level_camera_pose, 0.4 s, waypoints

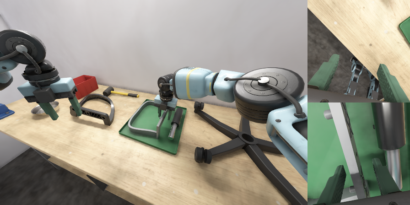R 61 402 437, -1 100 0, 93 1 -38, 45. L -306 240 272, 0 100 -1, 96 1 28, 64. Base. Head 0 35. Camera 484, 0 57 82, 100 0 0
R515601359499600500593501462045 L424560318500600499596501528064 B500500500 E500500

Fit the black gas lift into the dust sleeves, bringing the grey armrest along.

R515601359499600501593501462005
